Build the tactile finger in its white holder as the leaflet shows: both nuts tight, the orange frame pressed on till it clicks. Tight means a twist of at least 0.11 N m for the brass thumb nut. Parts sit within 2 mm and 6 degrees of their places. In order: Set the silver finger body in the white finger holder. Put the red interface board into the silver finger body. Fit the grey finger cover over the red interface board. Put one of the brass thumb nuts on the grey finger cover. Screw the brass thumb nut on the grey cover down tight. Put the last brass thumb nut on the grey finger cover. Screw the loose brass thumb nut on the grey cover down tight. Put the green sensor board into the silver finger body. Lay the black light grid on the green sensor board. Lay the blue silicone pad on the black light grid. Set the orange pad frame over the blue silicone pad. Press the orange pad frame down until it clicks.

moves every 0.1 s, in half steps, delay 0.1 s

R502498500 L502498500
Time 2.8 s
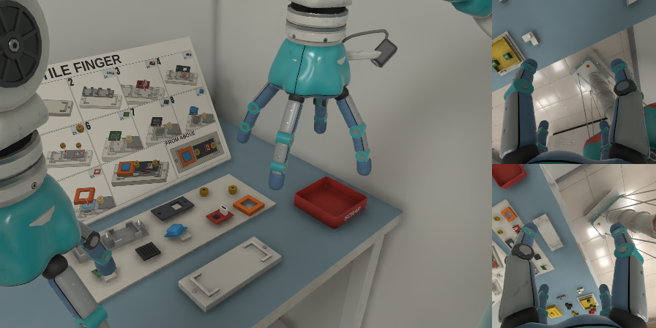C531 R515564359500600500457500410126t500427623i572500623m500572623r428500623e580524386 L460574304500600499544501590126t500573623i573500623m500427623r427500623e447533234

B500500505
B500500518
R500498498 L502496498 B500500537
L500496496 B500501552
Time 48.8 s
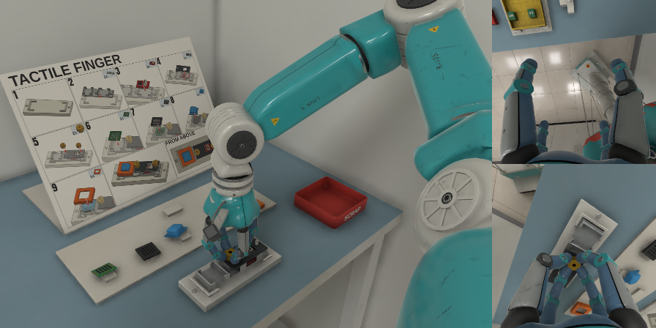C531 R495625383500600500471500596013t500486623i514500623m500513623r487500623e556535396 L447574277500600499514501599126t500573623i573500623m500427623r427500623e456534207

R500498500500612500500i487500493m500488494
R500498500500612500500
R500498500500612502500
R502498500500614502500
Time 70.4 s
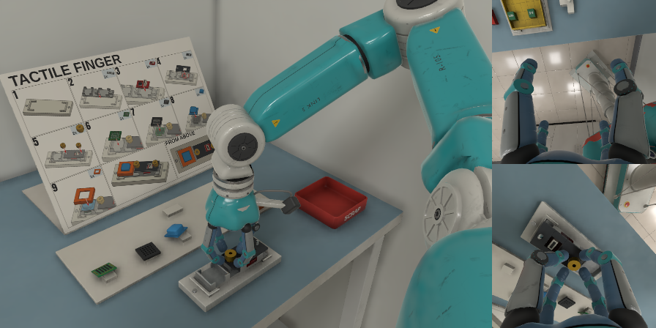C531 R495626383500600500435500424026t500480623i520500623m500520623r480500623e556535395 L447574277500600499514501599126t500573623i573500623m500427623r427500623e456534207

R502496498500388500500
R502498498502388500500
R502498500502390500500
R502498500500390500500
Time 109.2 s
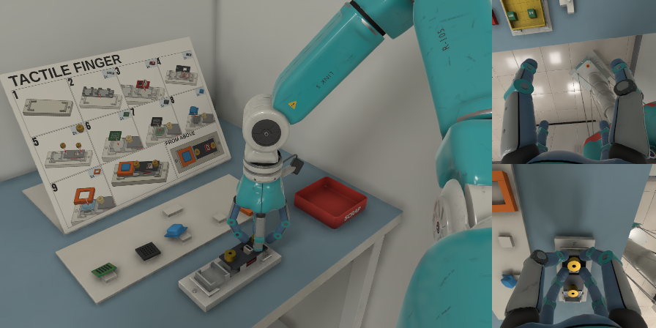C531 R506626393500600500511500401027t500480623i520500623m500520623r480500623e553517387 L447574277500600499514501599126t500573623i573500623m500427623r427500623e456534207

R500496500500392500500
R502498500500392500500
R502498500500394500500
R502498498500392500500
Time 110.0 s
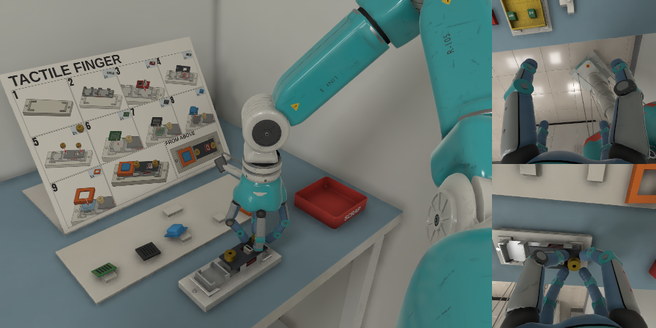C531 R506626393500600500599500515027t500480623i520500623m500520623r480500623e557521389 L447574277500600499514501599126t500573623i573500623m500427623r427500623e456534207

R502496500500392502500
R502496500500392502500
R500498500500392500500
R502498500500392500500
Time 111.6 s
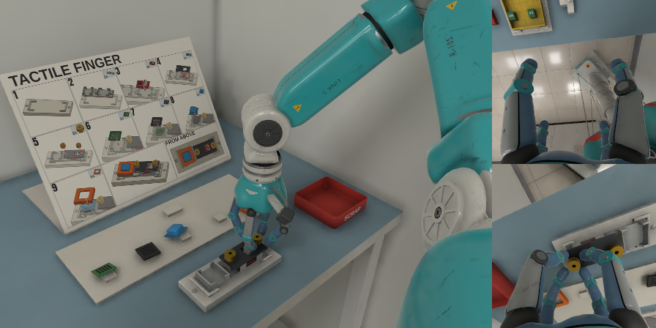C531 R506626393500600500407500538027t500480623i520500623m500520623r480500623e559524390 L447574277500600499514501599126t500573623i573500623m500427623r427500623e456534207

Rt500503500i496500500m500496500r504500500
R500496500502502502500t500504500m500495500r505500500
Ri495500500r505500500
Rt500504501i495500500m500495500r505500500
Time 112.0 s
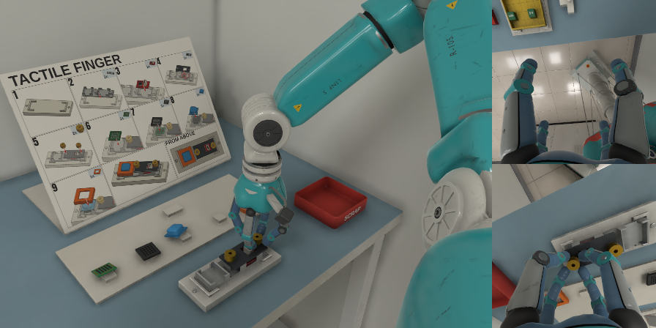C531 R506625393500600501408499539020t500484623i517500623m500517623r483500623e559523390 L447574277500600499514501599126t500573623i573500623m500427623r427500623e456534207

Rt500504501i495500500m500495500r505500500
R502498500t500504500i495500500m500495500r505500500
Rt500499500i499500500m500495500r501500500
Rt500504498i495500497m500495497r506500497
Rt500508496i490500494m500490494r511500494
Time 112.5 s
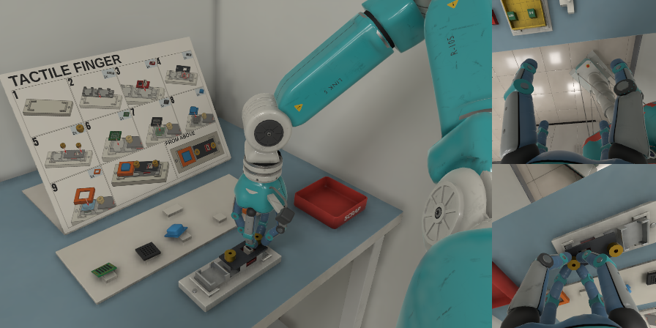C531 R506625393500600501408499539015t500485624i514500624m500513624r486500624e559523390 L447574277500600499514501599126t500573623i573500623m500427623r427500623e456534207

Rt500511494i486500492m500487492r515500492
R502498500500508500500
R502496500498544500500
R500496500498584500500t500509496
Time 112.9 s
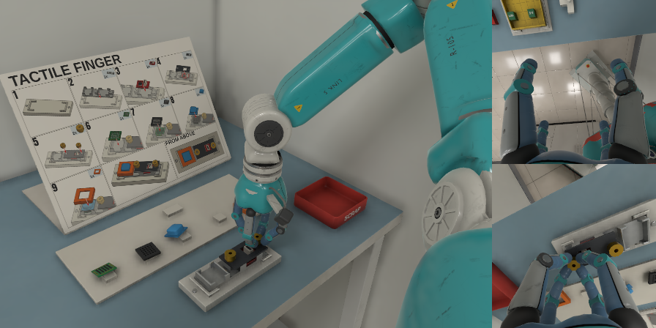C531 R506625393500600500411500545013t500487623i513500623m500513623r487500623e559523390 L447574277500600499514501599126t500573623i573500623m500427623r427500623e456534207

R500496500500604500500r513500493
R500498500500608500500
R502498500500608500500
R502496500500608502500
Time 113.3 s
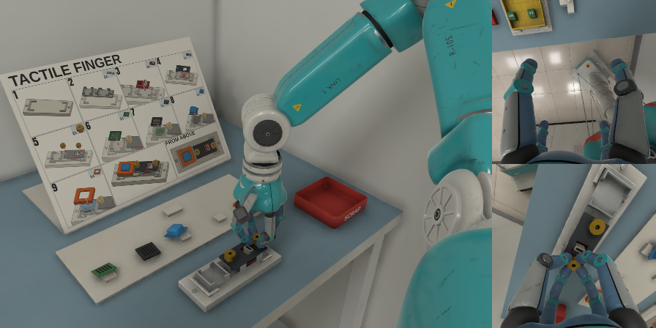C531 R506625393500600500476500597013t500486623i513500623m500513623r487500623e559523390 L447574277500600499514501599126t500573623i573500623m500427623r427500623e456534207

R502498500500608502500
R502498500500608500500
R500496500500608500500
R500498500498608500500
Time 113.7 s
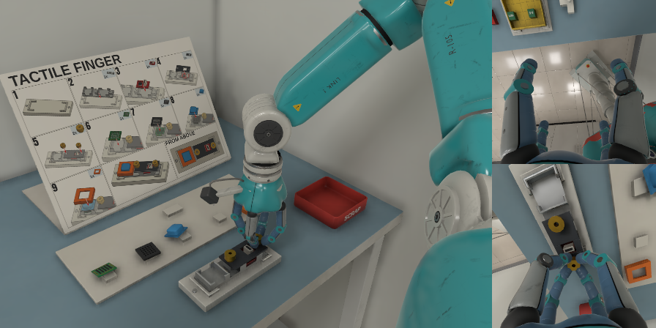C531 R506625393500600500544500590013t500487623i513500623m500513623r487500623e558522389 L447574277500600499514501599126t500573623i573500623m500427623r427500623e457534207

R500498500500608502500
R500496500500608502500
R500498500500608500500
R502498500500610500500
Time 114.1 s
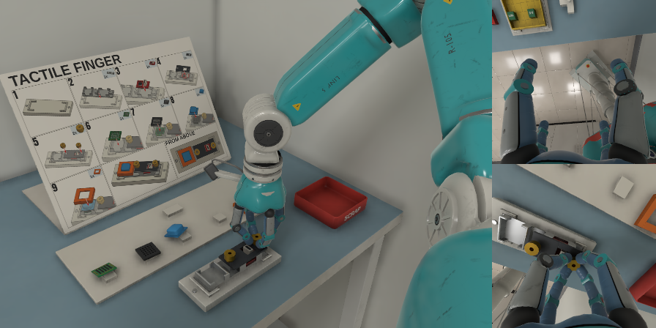C531 R506625393500600500595500530013t500487623i513500623m500513623r487500623e557521389 L447574277500600499514501599126t500573623i573500623m500427623r427500623e457534207

R502498500500608500500
R502498500498608500500
R500498500500608502500
R500498500500608500500
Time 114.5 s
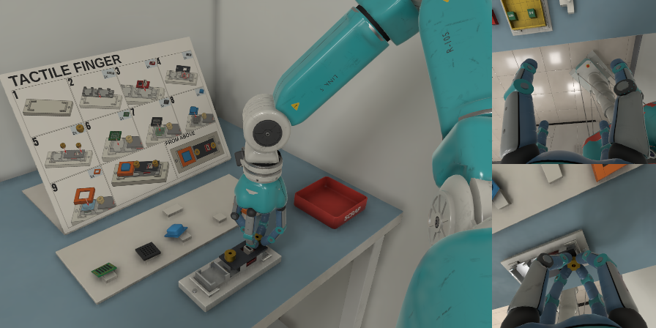C531 R506626393500600500587500451013t500487623i513500623m500513623r487500623e556520388 L447574277500600499514501599126t500573623i573500623m500427623r427500623e456534207

R500498500500606500500
R502498500500608500500
R502498500500608500500
R502498500498608500500
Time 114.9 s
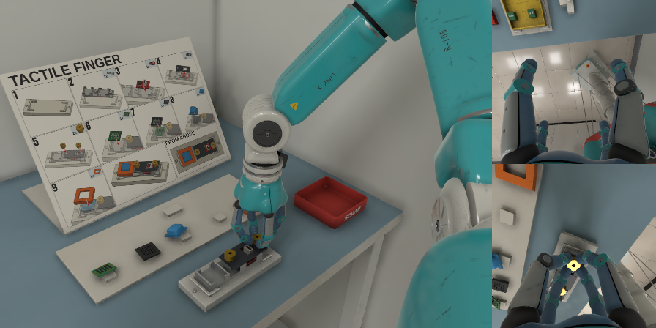C531 R506626393500600500526500403013t500487623i513500623m500513623r487500623e554518387 L447574277500600499514501599126t500573623i573500623m500427623r427500623e456534207

R502498500498608502500
R502498500500608500500
R502498500500608500500
R502498500498608500500
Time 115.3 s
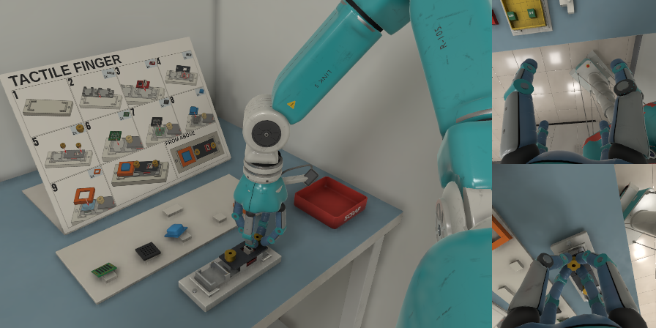C531 R506626393500600500448500414013t500487623i513500623m500513623r487500623e551516385 L447574277500600499514501599126t500573623i573500623m500427623r427500623e456534207

R502496500498608500500
R500498500500600500500
R500498500500562500500
hold
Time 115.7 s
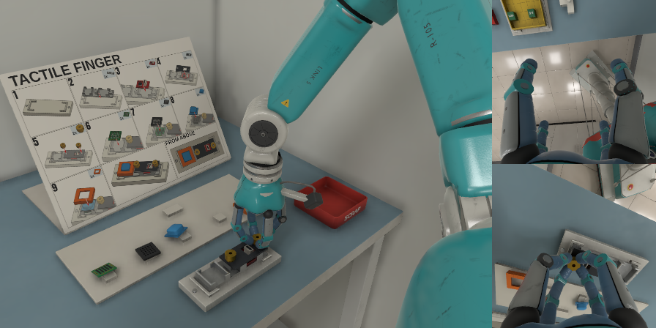C531 R506626393500600500403500474013t500487623i513500623m500513623r487500623e544512381 L447574277500600499514500599126t500573623i573500623m500427623r427500623e456534207

R502498502500504500500i488500494
hold
hold
Rt500507497i491500496m500490495r510500495
Rt500502499i497500499m500497499r504500499
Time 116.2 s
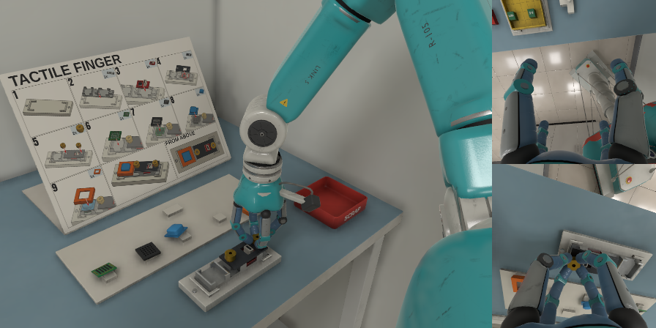C531 R506626393500600500403500476015t500485624i514500623m500514623r486500624e543512381 L447574277500600499514500599126t500573623i573500623m500427623r427500623e456534207

Rt500499500i501500500m500501500r499500500
Rt500498500i502500500m500502500r498500500
Rt500497500i503500500m500503500r497500500
Rt500496500i504500500m500504500r496500500
Rt500495500i505500500m500505500r495500500
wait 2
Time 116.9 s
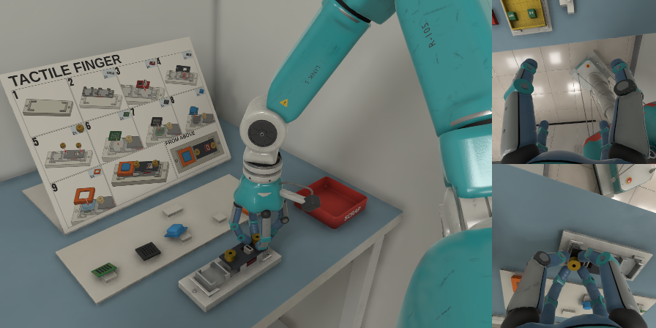C531 R506626393500600500403500476022t500481624i518500623m500517623r482500623e543512381 L447574277500600499514501599126t500573623i573500623m500427623r427500623e456534207

hold
R502496500500492502500
R502496500500456500500
R500498500500416500500
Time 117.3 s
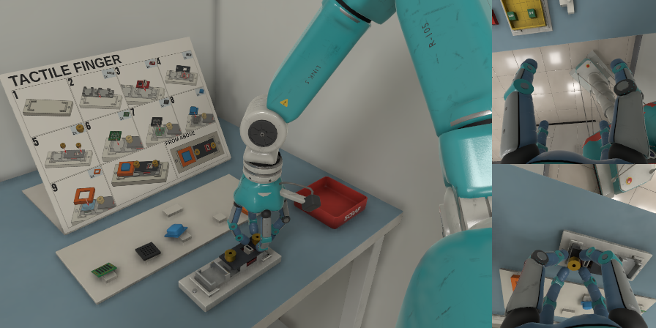C531 R506626393500600500403500474027t500479624i520500623m500520623r480500623e544512381 L447574277500600499514501599126t500573623i573500623m500427623r427500623e456534207

R500498500500396500500
R502498500502392500500
R502498500502392500500
R502498498500392500500
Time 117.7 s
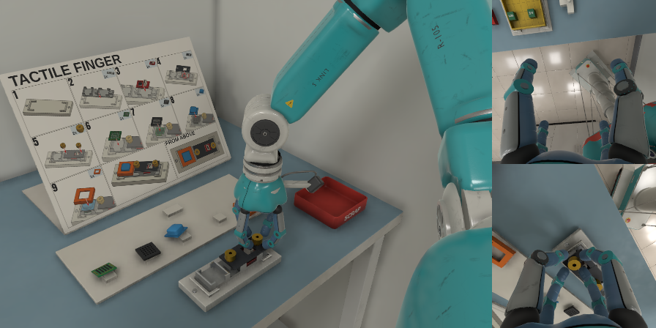C531 R506626393500600500452500412027t500479624i520500623m500520623r480500623e551516385 L447574277500600499514501599126t500573623i573500623m500427623r427500623e456534207

R500498500500392500500
R500498500502392500500
R502498500502392500500
R502496498500394500500
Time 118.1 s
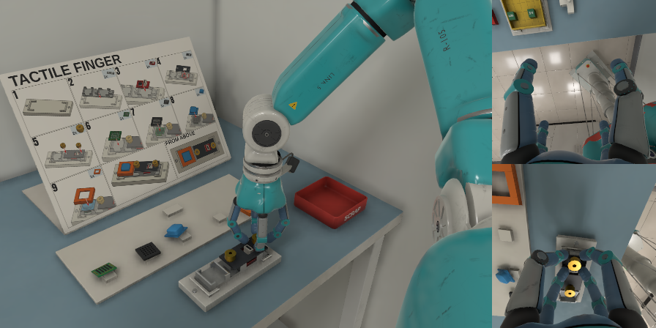C531 R506626393500600500531500405027t500479624i520500623m500520623r480500623e554519387 L447574277500600499514501599126t500573623i573500623m500427623r427500623e456534207

R502498500500392500500
R500498500500392500500
R502498500502392500500
R502498500502392500500
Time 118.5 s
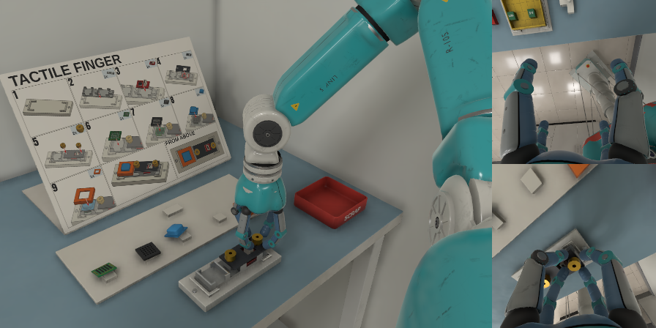C531 R506626393500600500585500448027t500479624i520500623m500520623r480500623e556520388 L447574277500600499514501599126t500573623i573500623m500427623r427500623e456534207

R502496498500392500500
R500496500500392500500
R502498500500392500500
R502498500500392500500
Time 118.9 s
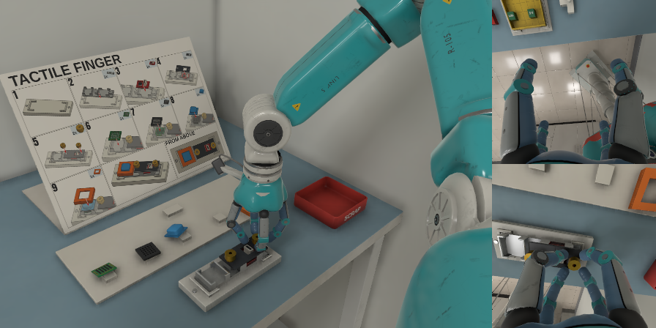C531 R506626393500600500597500525027t500479624i520500623m500520623r480500623e557521389 L447574277500600499514501599126t500573623i573500623m500427623r427500623e456534207

R502498500502392500500
R500498500502392500500
R500498500500392500500
R500498500500390500500
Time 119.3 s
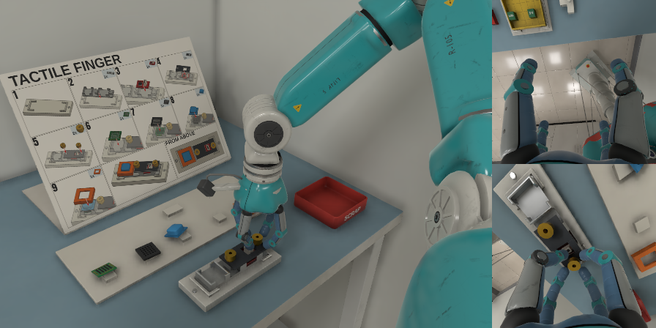C531 R506626393500600500539500592027t500479624i520500623m500520623r480500623e558523390 L447574277500600499514501599126t500573623i573500623m500427623r427500623e456534207

R502498500500392500500
R502498500500392500500
R502496500502394500500
R500496500502392500500
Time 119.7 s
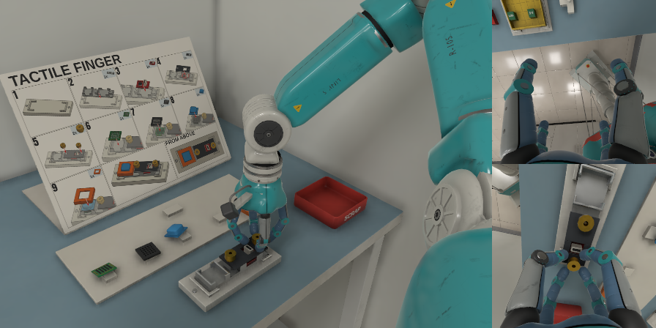C531 R506626393500600500470500595027t500479624i520500623m500520623r480500623e559523390 L447574277500600499514501599126t500573623i573500623m500427623r427500623e456534207

R502498500500392500500
R502498500500400498500
R500498500500438500500
R500498500500478500500
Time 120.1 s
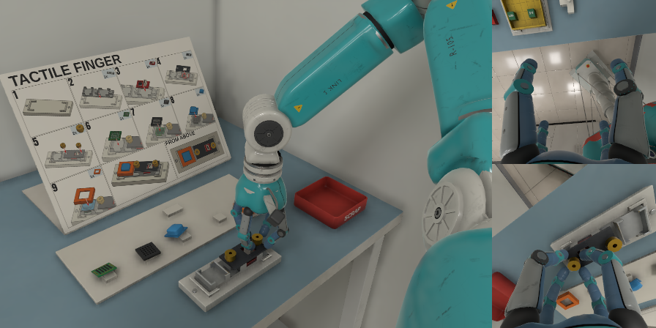C531 R506626393500600500409500541027t500479624i520500623m500520623r480500623e559524390 L447574277500600499514501599126t500573623i573500623m500427623r427500623e456534207

R502498500500496500500
hold
hold
R502496500
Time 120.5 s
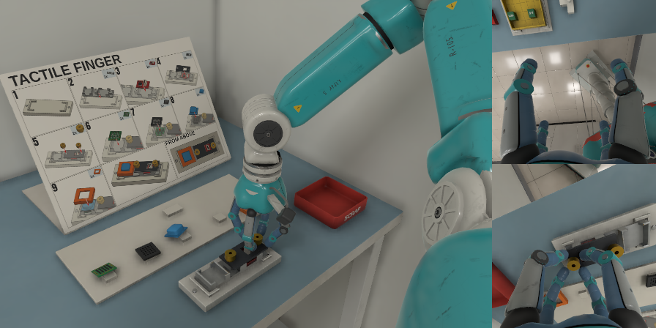C531 R506626393500600500407500537027t500479624i520500623m500520623r480500623e559524390 L447574277500600499514501599126t500573623i573500623m500427623r427500623e456534207

R502494500t500505500i496500500m500496500r505500500
Rt500506500i495500500m500495500r506500500
Rt500506500i495500500m500495500
Rt500506500i495500500m500495500r506500500
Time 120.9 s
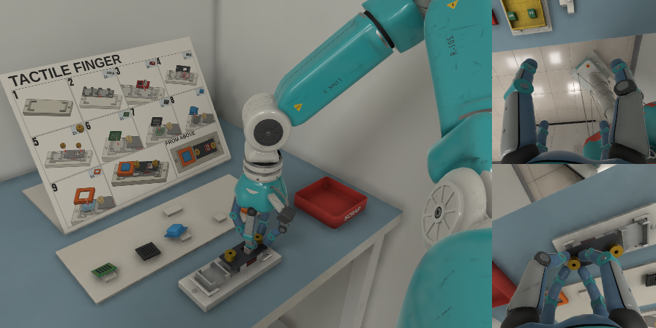C531 R506625393500600500407500537020t500484624i517500623m500517623r484500624e560523390 L447574277500600499514501599126t500573623i573500623m500427623r427500623e456534207

Rt500506500i495500500m500495500r506500500
Rt500501499i495500500m500494500r501500499
Rt500504498i496500498m500496498r505500497
Rt500507495i492500495m500491494r510500494
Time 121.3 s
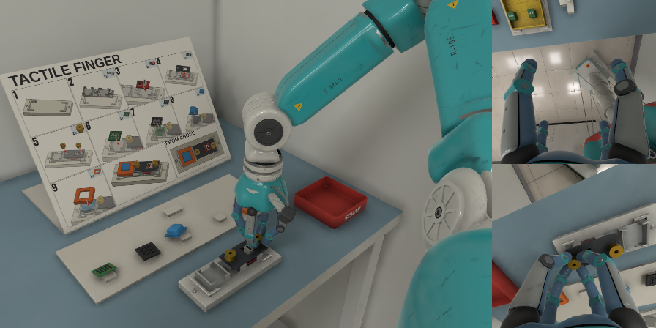C531 R506625393500600500407500537015t500486624i514500624m500514625r485500624e560523390 L447574277500600499514501599126t500573623i573500623m500427623r427500623e456534207

R502498500t500511494i487500492m500487492r515500492
Rt500511494m500486492r515500492
R502496500502506500500
R502496500500544500500t500510495r514500493
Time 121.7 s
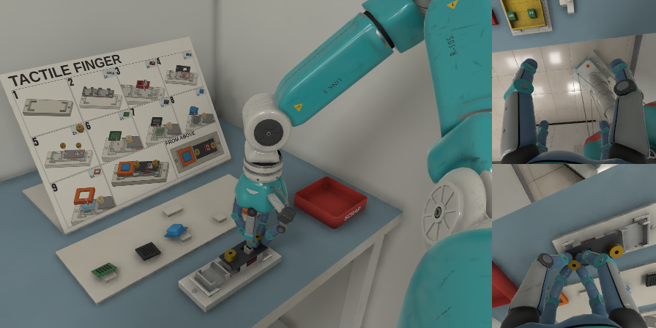C531 R506625393500600500407500538013t500487623i513500623m500513623r487500623e560523390 L447574277500600499514501599126t500573623i573500623m500427623r427500623e456534207

R502496500500588500500
R500498500500608500500
R500498500500610500500
R502498500500610502500
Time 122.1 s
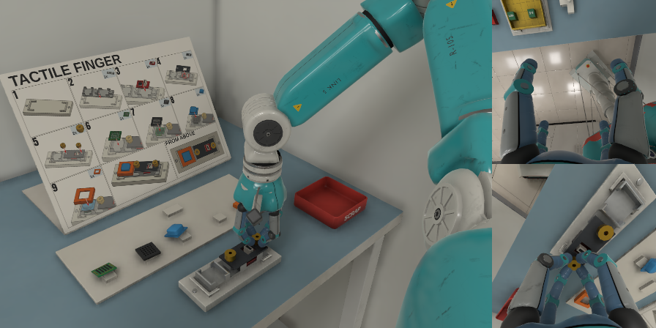C531 R506625393500600500447500585013t500487623i513500623m500513623r487500623e559523390 L447574277500600499514501599126t500573623i573500623m500427623r427500623e456534207

R502496500500612502500
R502496500500612500500
R502498500500612500500
R502498500500612502500
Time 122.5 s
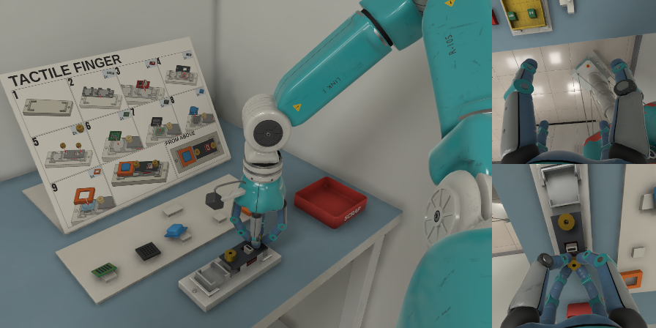C531 R506625393500600500527500596013t500487623i513500623m500513623r487500623e558522389 L447574277500600499514501599126t500573623i573500623m500427623r427500623e456534207

R502496500500610502500
R502498500498612500500
R502498500498612500500
R502498500500612500500
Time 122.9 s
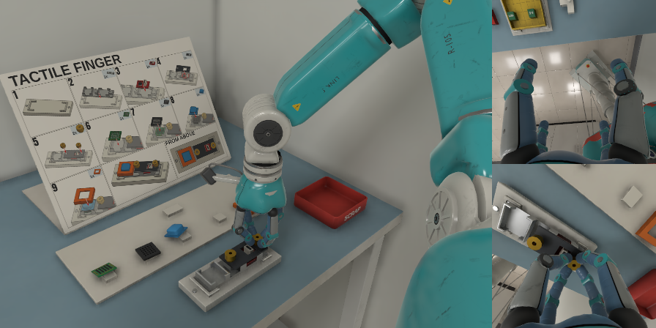C531 R506626393500600500594500535013t500487623i513500623m500513623r487500623e557521389 L447574277500600499514501599126t500573623i573500623m500427623r427500623e456534207

R502498500500610500500
R502498500500610500500
R502498500500610500500
R502498500500612500500
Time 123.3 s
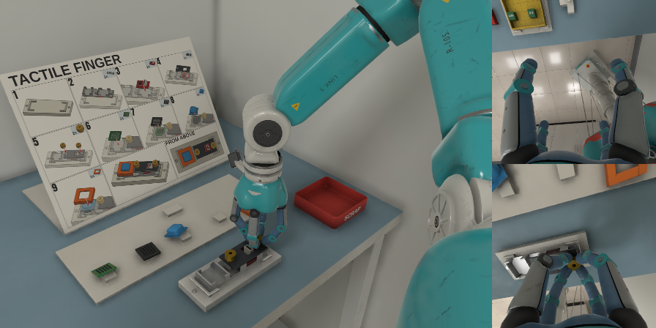C531 R506626393500600500590500456013t500487623i513500623m500513623r487500623e556520388 L447574277500600499514501599126t500573623i573500623m500427623r427500623e456534207

R502498500500612500500
R502498500500612500500
R502498500500612502500
R502498500500610502500
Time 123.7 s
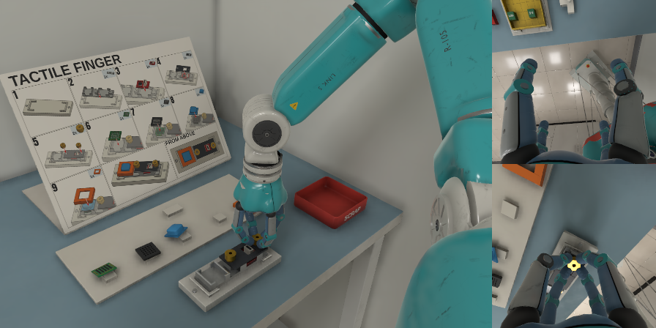C531 R506626393500600500537500407013t500487623i513500622m500513623r487500623e554519387 L447574277500600499514501599126t500573623i573500623m500427623r427500623e456534207

R502498500498612500500
R502498500498612500500
R502498502500614500500
R502498500500612500500
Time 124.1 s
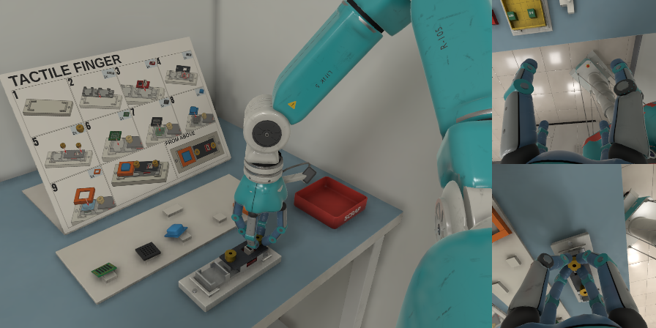C531 R506626393500600500457500410014t500487623i514500623m500514623r487500623e551516386 L447574277500600499514501599126t500573623i573500623m500427623r427500623e456534207

R500498498498606500500
R500498500500566500500
R500498500500524500500
hold
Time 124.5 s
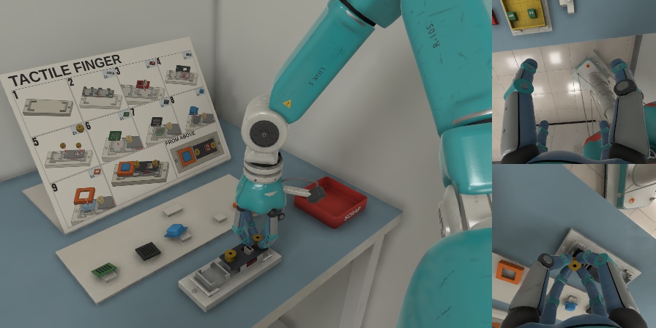C531 R506626393500600500413501450013t500488623i514500623m500514623r488500623e546513383 L447574277500600499514501599126t500573623i573500623m500427623r427500623e456534207

hold
Rt500504498i493500497m500493497r507500497
Rt500501500i499500500m500499500r501500500
Rt500499500i501500500m500502500r498500500
Rt500498500i503500500m500503500r497500500
Rt500496499i503500499m500504499r496500499
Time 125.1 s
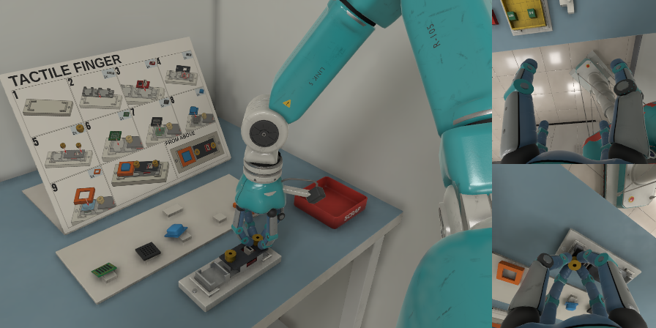C531 R506626393500600500413500450017t500486623i516500623m500516623r486500623e546513383 L447574277500600499514501599126t500573623i573500623m500427623r427500623e456534207

Rt500494500i505500500m500505500r494500500
Rt500495500m500504500
Ri502500500
Ri501500500m500501500
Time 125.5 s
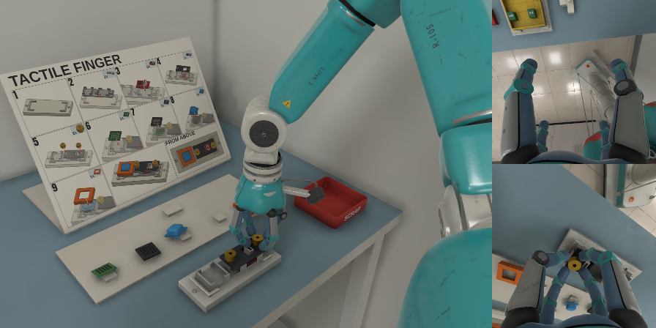C531 R506626393500600500413500450026t500480623i520500623m500520623r481500623e546513383 L447574277500600499514501599126t500573623i573500623m500427623r427500623e456534207

hold
R502498500500476500500
R502498500500434500500
R502498500500404500500
R502496500502394500500
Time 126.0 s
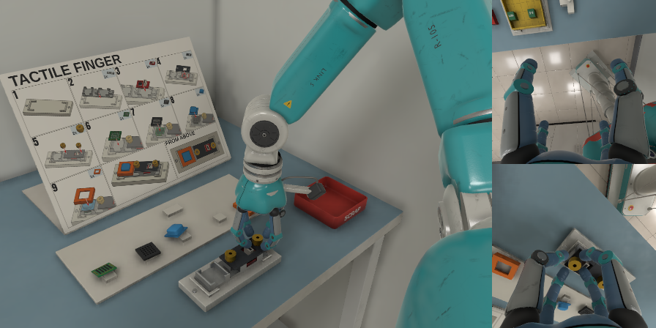C531 R506626393500600500426500433027t500480623i520500623m500520623r480500623e548514384 L447574277500600499514500599126t500573623i573500623m500427623r427500623e456534207

R502496500502394500500
R500498500500394500500
R500498500500394500500
R502498500500392500500
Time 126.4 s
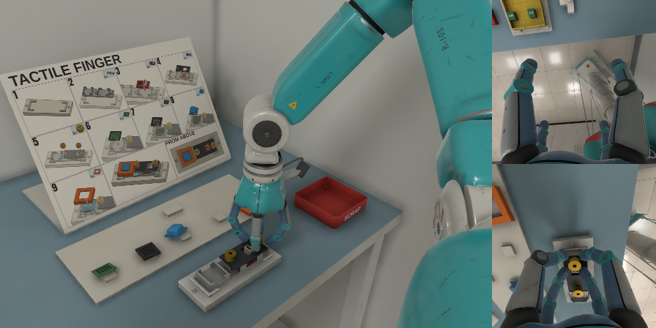C531 R506626393500600500496500400027t500480623i520500623m500520623r480500623e553517387 L447574277500600499514500599126t500573623i573500623m500427623r427500623e456534207

R502498498500392500500
R502498498502394500500
R500498500502392500500
R502498500500394500500
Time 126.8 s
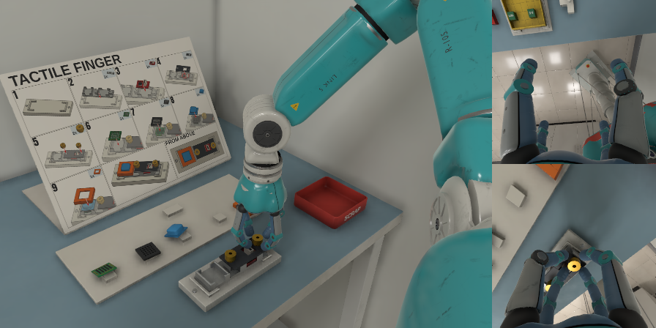C531 R506626393500600501576500435027t500480623i520500623m500520623r480500623e556520388 L447574277500600499514501599126t500573623i573500623m500427623r427500623e456534207

R502498500500392500500
R502498500500394500500
R502498500500418500500
R500498500500460500500
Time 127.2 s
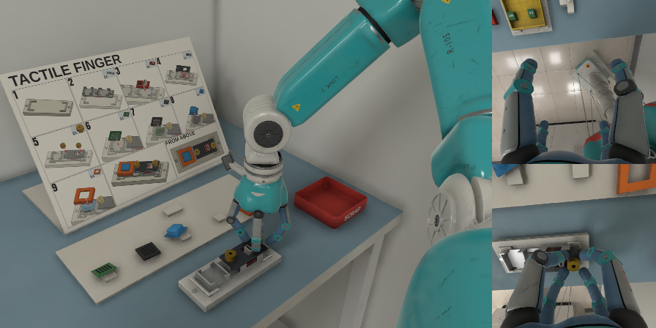C531 R506626393500600500600500500027t500480623i520500623m500520623r480500623e557521389 L447574277500600499514501599126t500573623i573500623m500427623r427500623e456534207

hold
hold
hold
hold
R504494500500498500500
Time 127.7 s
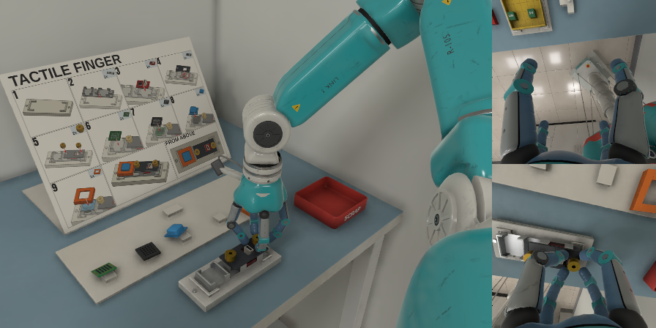C531 R506626393500600500599500517027t500480623i520500623m500520623r480500623e557521389 L447574277500600499514501599126t500573623i573500623m500427623r427500623e456534207

R504494498t500504500i496500500m500496500r504500500
Rt500505500m500495500r505500500
Rt500505500i495500500r505500500
Rt500505500i495500500m500495500r506500500
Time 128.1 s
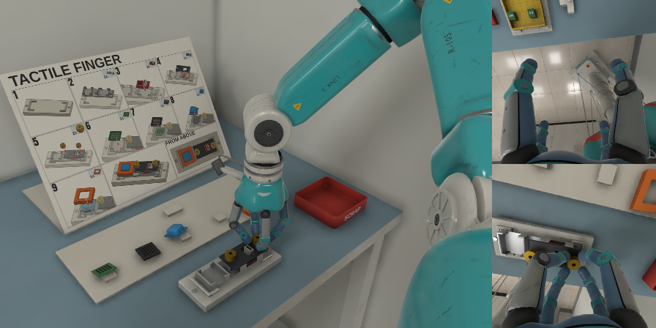C531 R506625393500600500598500518019t500484623i517500623m500517623r484500623e557521389 L447574277500600499514501599126t500573623i573500623m500427623r427500623e456534207

Rt500505500i495500500m500495500r506500500
R502496500t500500499i495500500m500495500r504500500
Rt500503498i497500498m500497498r504500498
Rt500507496i492500495m500492495r509500494
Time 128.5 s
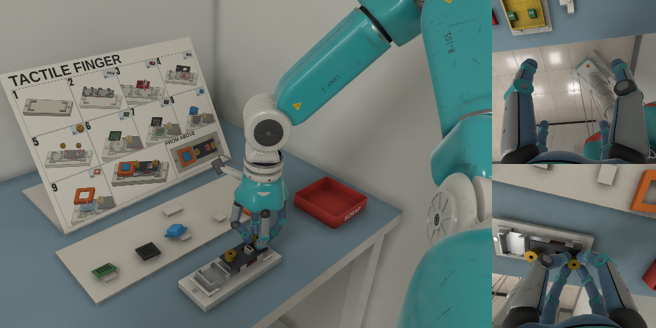C531 R507625393500600500598500518016t500485624i515500624m500514624r486500625e557521388 L447574277500600499514501599126t500573623i573500623m500427623r427500623e456534207

Rt500511495i487500493m500488493r514500492
Ri487500493m500487493r514500492
R502496500502508500500m500488494
R502498500502542500500
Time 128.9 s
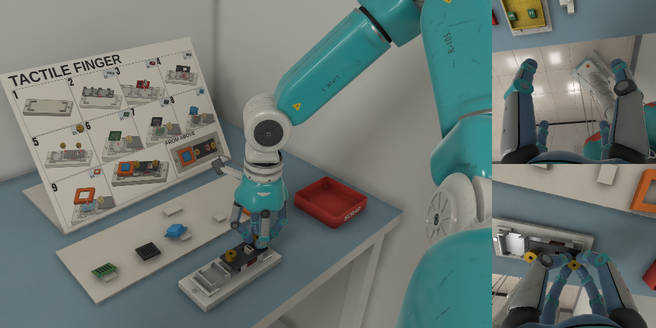C531 R506625393500600500599500515014t500486623i514500623m500513623r487500623e557521389 L447574277500600499514501599126t500573623i573500623m500427623r427500623e456534207

R502498500500578500500
R502498500498598502500
R502496500500600502500
R502496500500602500500
